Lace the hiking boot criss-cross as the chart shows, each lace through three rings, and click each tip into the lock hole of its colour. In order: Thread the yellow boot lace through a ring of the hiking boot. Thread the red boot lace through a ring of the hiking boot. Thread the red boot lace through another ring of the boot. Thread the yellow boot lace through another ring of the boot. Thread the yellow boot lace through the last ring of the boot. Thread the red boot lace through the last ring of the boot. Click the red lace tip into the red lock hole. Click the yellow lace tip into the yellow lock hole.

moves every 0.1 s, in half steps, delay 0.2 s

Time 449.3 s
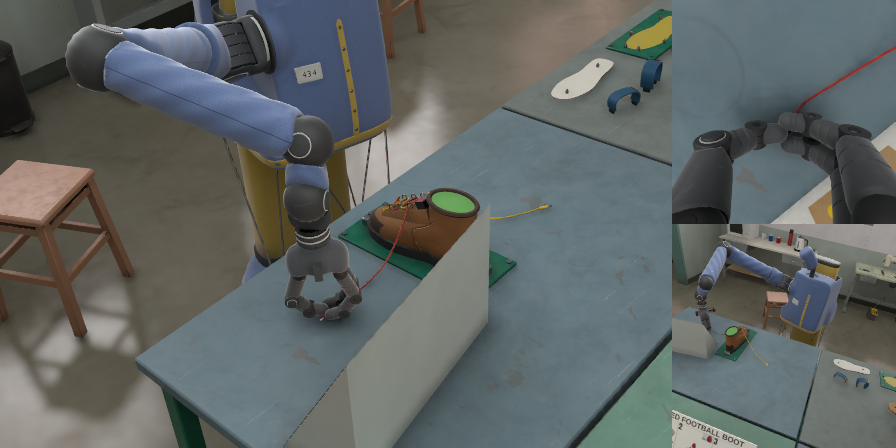C536 R470779555503600503600497505000t500493658i515503659m485507660e380666613

hold
hold
R500498502t500502499i500499500m500498500
Rt500501500m500499500
Rt500499500i500501500m500501500
Rt500498500i500502500m500502500
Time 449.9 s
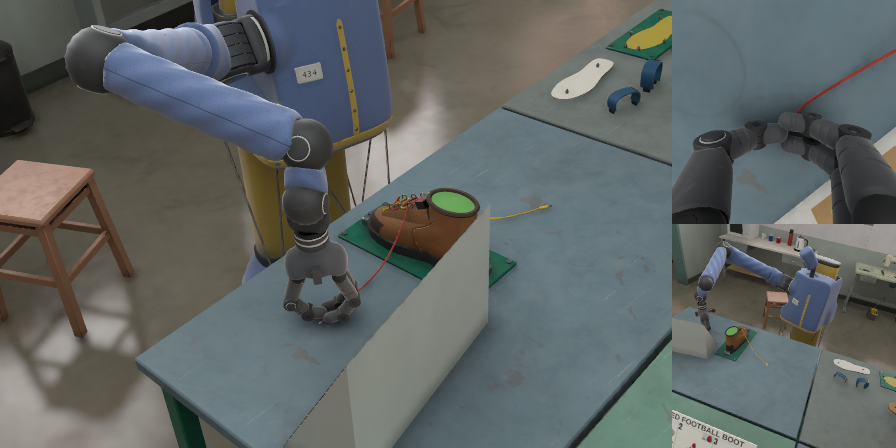C536 R469780555503600503600497505000t500493659i515503659m485507660e380667613

Rt500497500i500503500m500504500
Rt500496500i500505500m500505500
Rt500495500i500508500m500506500
Rt500496500m500503500
Rt500497500i500505501
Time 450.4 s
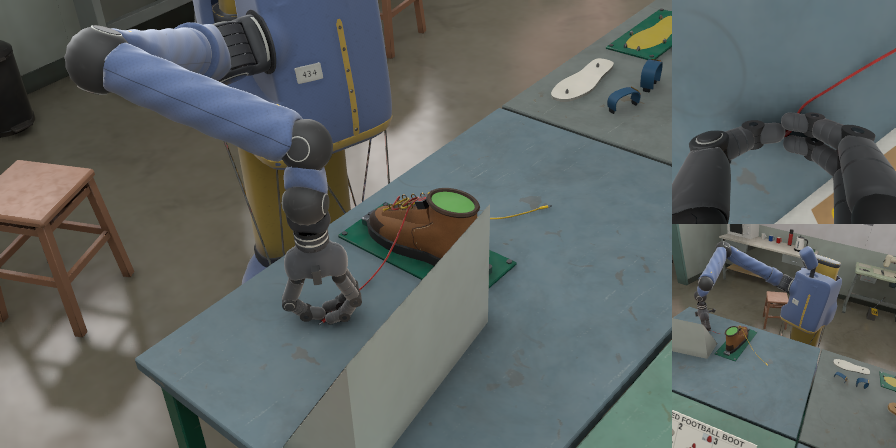C536 R469780555503600503600497505000t500488659i515508659m485512660e380667613

hold
hold
Ri500501500
hold
hold
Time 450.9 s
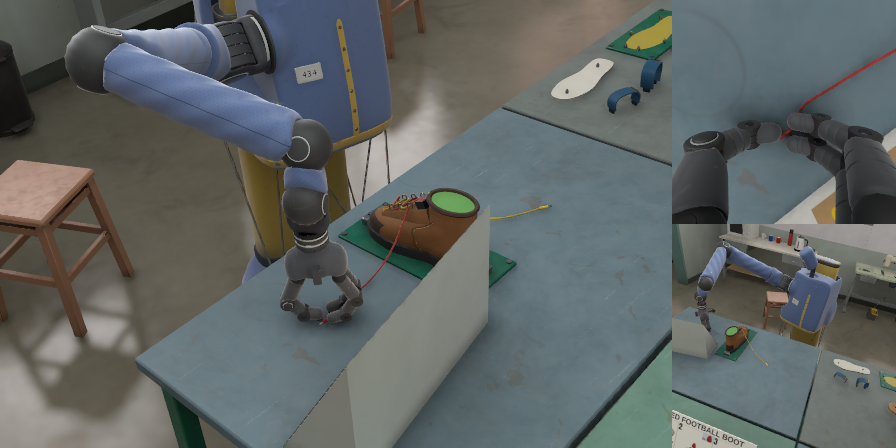C536 R469780555503600503600497505006t500485659i515513660m485513660e380667613

hold
R500484502
R502474500
R503470487500506502500
R505472472502512501500
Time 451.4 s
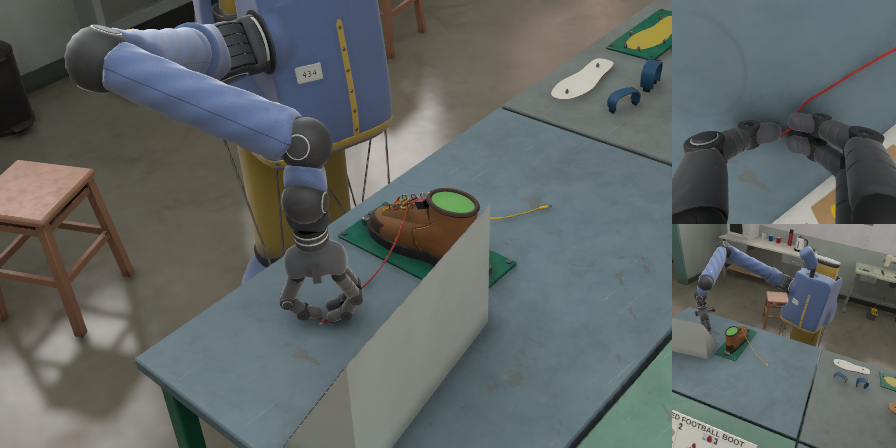C536 R469778554503600503600497505006t500485659i515514660m485513660e380666614

R506474459502516500500
R506476457502518500500
R503482472
hold
R500496502498502500500e506498499
